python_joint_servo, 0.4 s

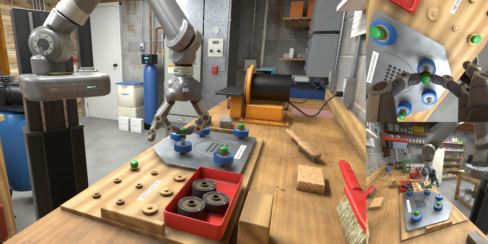R joints -52 36 -28 110 13 47 124, 505 252 995, 0 0 -100, -59 -80 0, 19, tips 0 -25 159, 30 94 176, 0 18 160, -30 98 175. Torso joints 871. Camera 1115 -222 1234, -76 59 -26, 61 79 1
arm.servo_j([-0.905, 0.626, -0.480, 1.920, 0.223, 0.813, 2.159])
arm.gripper.move(0.019)
arm.move_thumb(0.000, -0.025, 0.159)
arm.move_index(0.030, 0.094, 0.176)
arm.move_middle(0.000, 0.018, 0.160)
arm.move_ring(-0.030, 0.098, 0.175)
torso.move(0.871)

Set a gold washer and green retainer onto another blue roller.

arm.servo_j([-0.892, 0.649, -0.466, 1.924, 0.250, 0.783, 2.150])
arm.gripper.move(0.004)
arm.move_thumb(0.000, -0.014, 0.153)
arm.move_middle(0.000, 0.002, 0.152)
